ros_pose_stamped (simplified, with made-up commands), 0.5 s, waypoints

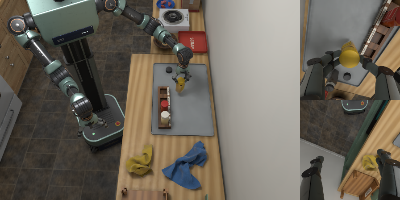R 612 -99 1136, 0 0 -100, 0 100 0, 126, tips 0 -75 146, 12 74 147, -12 74 147. L 459 530 1021, -1 -1 -100, -15 -99 1, 39, tips 0 28 145, 12 -28 146, -12 -28 146. Base. Camera 1279 -81 2309, -50 24 -83, 44 90 -1
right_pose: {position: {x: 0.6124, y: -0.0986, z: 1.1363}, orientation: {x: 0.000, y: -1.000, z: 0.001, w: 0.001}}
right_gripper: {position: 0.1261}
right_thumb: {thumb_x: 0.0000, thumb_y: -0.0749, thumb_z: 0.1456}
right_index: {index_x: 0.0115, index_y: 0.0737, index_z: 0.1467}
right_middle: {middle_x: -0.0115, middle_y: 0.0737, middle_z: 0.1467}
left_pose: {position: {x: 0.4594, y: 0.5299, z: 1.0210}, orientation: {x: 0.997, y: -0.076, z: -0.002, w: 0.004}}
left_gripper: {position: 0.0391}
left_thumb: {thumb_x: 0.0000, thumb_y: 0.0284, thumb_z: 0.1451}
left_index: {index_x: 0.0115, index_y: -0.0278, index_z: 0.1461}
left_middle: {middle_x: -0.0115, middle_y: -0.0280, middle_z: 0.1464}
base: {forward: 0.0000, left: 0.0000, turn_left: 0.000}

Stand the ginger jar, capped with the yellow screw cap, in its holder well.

right_pose: {position: {x: 0.6108, y: -0.0983, z: 1.1370}, orientation: {x: 0.000, y: -1.000, z: 0.001, w: 0.001}}
right_index: {index_x: 0.0115, index_y: 0.0736, index_z: 0.1468}
right_middle: {middle_x: -0.0115, middle_y: 0.0736, middle_z: 0.1468}
left_pose: {position: {x: 0.4169, y: 0.4549, z: 1.0219}, orientation: {x: 0.974, y: 0.225, z: -0.001, w: 0.003}}
left_gripper: {position: 0.0244}
left_thumb: {thumb_x: 0.0000, thumb_y: -0.0022, thumb_z: 0.1323}
left_index: {index_x: 0.0115, index_y: -0.0039, index_z: 0.1382}
left_middle: {middle_x: -0.0115, middle_y: -0.0031, middle_z: 0.1383}
base: {forward: 0.0001, left: -0.0001, turn_left: 0.000}
